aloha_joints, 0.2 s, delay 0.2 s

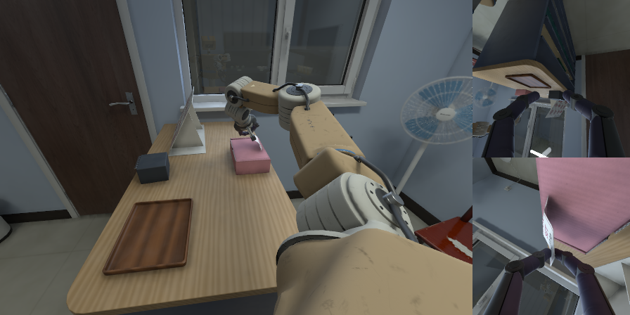R joints 122 65 -126 59 -70 -32 29, 412 -797 1013, 16 -75 -64, 71 53 -46, 0, tips 0 -7 146, 0 7 147. L joints 94 33 -90 67 -49 38 -21, 534 109 988, 10 -80 -59, 96 24 -16, 38, tips 0 27 146, 0 -27 147. Torso joints 452. Base. Head -60 30. Camera 71 -80 1345, 43 -75 -51, -87 -50 0
[1.642, 0.570, -1.573, 1.171, -0.854, 0.664, -0.372, 0.30, 0.000, 0.027, 0.146, 0.000, -0.027, 0.147, 2.131, 1.132, -2.194, 1.022, -1.216, -0.561, 0.498, 0.00, 0.000, -0.007, 0.146, 0.000, 0.007, 0.147, 0.452, 0.000, 0.000, 0.000, -1.047, 0.532]

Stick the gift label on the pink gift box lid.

[1.642, 0.570, -1.572, 1.171, -0.854, 0.664, -0.372, 0.30, 0.000, 0.027, 0.146, 0.000, -0.027, 0.146, 2.019, 1.069, -2.174, 0.994, -1.185, -0.543, 0.573, 0.00, 0.000, -0.001, 0.143, 0.000, -0.001, 0.144, 0.452, 0.000, 0.000, 0.000, -1.045, 0.533]
